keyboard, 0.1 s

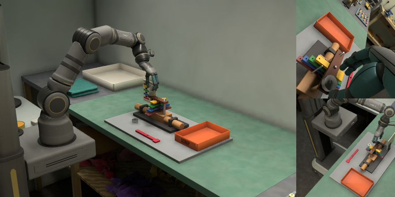R 8 542 1631, -1 100 0, 51 0 -86, 38, tips 13 14 105, 20 64 105, 6 65 105. Base. Camera 711, 0 34 94, 100 1 0

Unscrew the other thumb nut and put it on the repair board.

> d1 s1 x1
